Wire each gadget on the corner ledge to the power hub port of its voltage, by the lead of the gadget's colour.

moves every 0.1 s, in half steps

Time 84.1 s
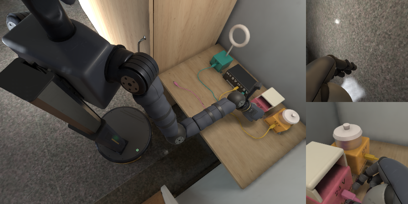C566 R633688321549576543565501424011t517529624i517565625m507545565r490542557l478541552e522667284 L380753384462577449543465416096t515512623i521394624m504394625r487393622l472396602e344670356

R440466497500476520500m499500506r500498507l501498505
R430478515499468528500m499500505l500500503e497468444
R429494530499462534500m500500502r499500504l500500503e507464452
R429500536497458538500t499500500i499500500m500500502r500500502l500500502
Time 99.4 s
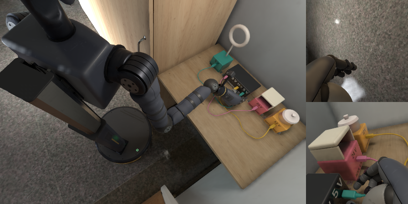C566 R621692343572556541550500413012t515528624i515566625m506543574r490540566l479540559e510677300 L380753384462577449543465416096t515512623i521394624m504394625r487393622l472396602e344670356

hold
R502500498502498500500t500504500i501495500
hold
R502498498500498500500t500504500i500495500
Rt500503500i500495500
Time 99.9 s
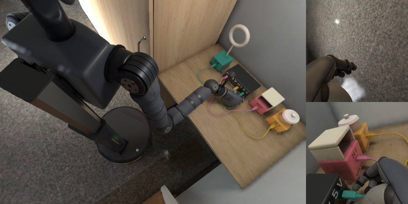C566 R622692343571556542551500414007t515531624i516562626m506543574r490540566l479540559e510677299 L380753384462577449543465416096t515512623i521394624m504394625r487393622l472396602e344670356

R500500500t500499500i500497500
Rt501505499i501494498m500500499r500501499
Rt501513497i502488496m500500497r500500497l500500498
Rt502519494i503483493
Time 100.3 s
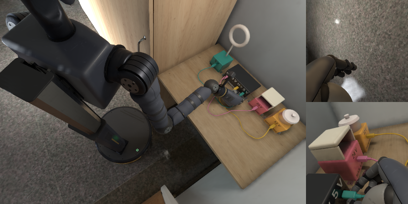C566 R622692343571556542551500414003t515533624i516558625m506544573r490540565l479540559e510677299 L380753384462577449543465416096t515512623i521394624m504394625r487393622l472396602e344670356

Rm500500497r500500497l501500497
Rt502518494i503483494m500500497r500500497
Ri503483493m500500497r500500497l501501498
Rt502519494i502482493m500500497r500500497l500500498
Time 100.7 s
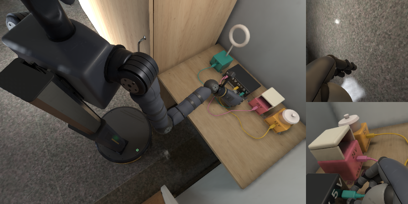C566 R622692343571556542551500414002t516534624i518557625m506544569r490540561l479540555e510677299 L380753384462577449543465416096t515512623i521394624m504394625r487393622l472396602e344670356

Rt501519493m500500497r500500497l500500498
R502498504i502481492m500500497l500500498
R502498506i503482493m500500497r500501497l500501498
R502498506t502518494m500500497l500501498
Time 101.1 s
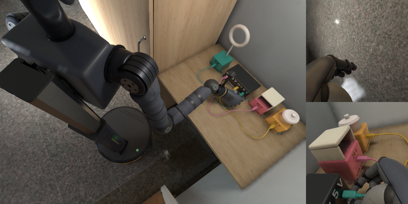C566 R622692343571556542551500414001t515535624i517558626m507544565r490540558l479541552e510677299 L380753384462577449543466416096t515512623i521394624m504394625r487393622l472396602e344670356

R504498508
R506500510t502516494i502483493m500501498r499501499l500501499
R506500510t503516495i503483494
R506500512i503484494r500501499
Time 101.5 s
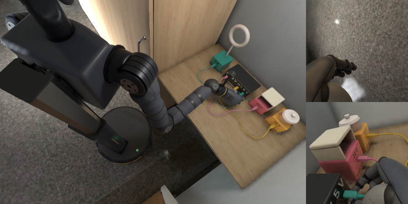C566 R622692344571557541550500414002t514535624i516558626m507545563r490541557l478542551e510677300 L380753384462577449543466416096t515512623i521394624m504394625r487393622l472396602e344670356

R508500514r500502499
Rt503515495
Rt503514495
Ri503484494
Rt503514496
hold
R504500504t502502499i501496498m500500502r500499502l500499501
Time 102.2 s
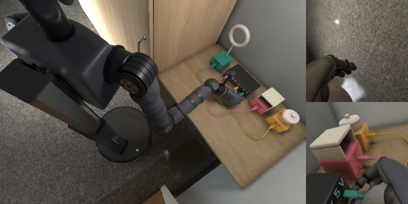C566 R622692344571557541550500413001t514535624i516559626m507545563r490543556l478542551e510677300 L380753384462577449543466416096t515512623i521394624m504394625r487393622l472396602e344670356

R500500498t501481502i499518501m500499507r500499504l501497503
R500500496t501467501i499532500m500500507r500497507l501498507e500498488
R498500496t500468500i498532500m500499508r500498508e502498490
R490492492m500500506l500500504
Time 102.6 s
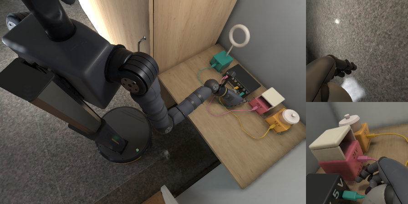C566 R622692343571556542551500414036t515514626i515588626m507544570r490540563l479539557e510677298 L380753384462577449543466416096t515512623i521394624m504394625r487393622l472396602e344670356

R476482491t500481498i500506499r500500502
R462474487t500482497r500500501l500500501
R454468481498496500500t500481497
R445464469496490504500t500491498e469488441
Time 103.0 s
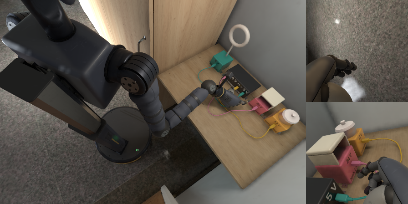C566 R615687340571557542552500414058t515495623i515594625m507544574r490540566l479539559e505677293 L380753384462577449543465416096t515512623i521394624m504394625r487393622l472396602e344670356

R439462459494482508500t500503501e468476419
R431460451492474512500t500507502e466460401
R425458450488470516500e466444389
R423458452486468516500e466430389
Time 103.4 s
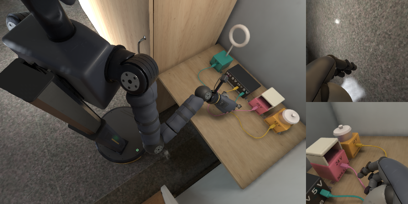C566 R600679330557565550566500425055t515499624i515594625m507544574r490540566l479539559e497669273 L380753384462577449543466416096t515512623i521394624m504394625r487393622l472396602e344670356

R425460456486468514500e464422397
R435464461486470510500e466424413
R449472467488476508500e471432435
R464480477492484506500e473454461
